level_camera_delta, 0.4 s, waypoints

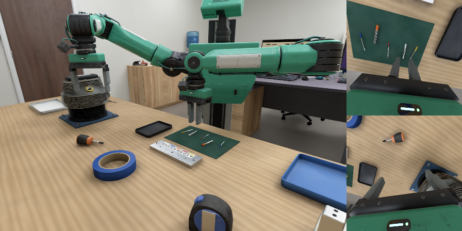R -298 142 722, 0 100 0, -99 0 17, 110. L 74 262 694, 0 100 0, -75 0 66, 22. Camera 315, -1 33 94, 100 2 0

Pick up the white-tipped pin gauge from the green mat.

R500500500500500500500 L500540498499500499498
